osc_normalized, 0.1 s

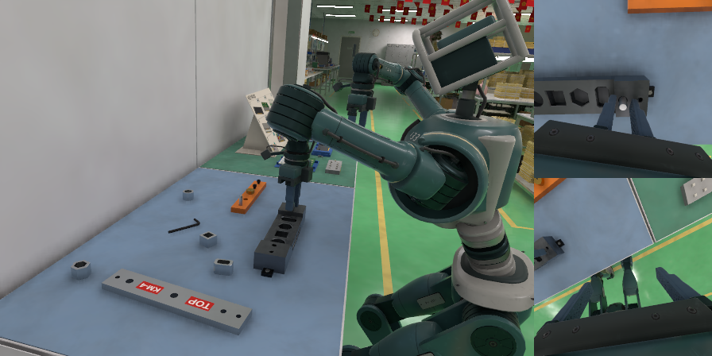R 319 -150 227, 0 0 -100, 0 -100 0, 110. L 395 124 59, 1 0 -100, 1 -100 0, 25. Base. Camera 13 987 458, 45 -83 -33, -87 -49 5

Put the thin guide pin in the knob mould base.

[0.000, 0.000, 0.000, 0.000, 0.000, 0.000, -1.00, 0.000, 0.001, 0.013, 0.000, 0.000, 0.000, 0.55, 0.000, 0.000, 0.000]
